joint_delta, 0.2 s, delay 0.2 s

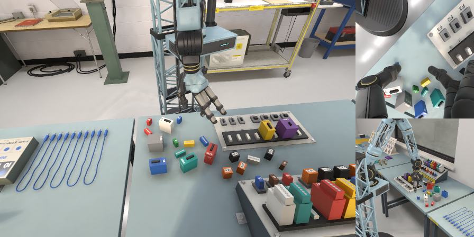R joints 39 25 10 138 1 15 -54, 455 -202 94, 8 4 -100, 91 39 9, 68, tips 0 -47 176, 30 125 157, 0 45 178, -30 120 161. Torso joints 517. Camera 964 -509 585, -67 30 -68, 44 90 -3

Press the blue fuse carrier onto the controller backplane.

R585528503503510477338500t500500500i500500500m500501500r500503497
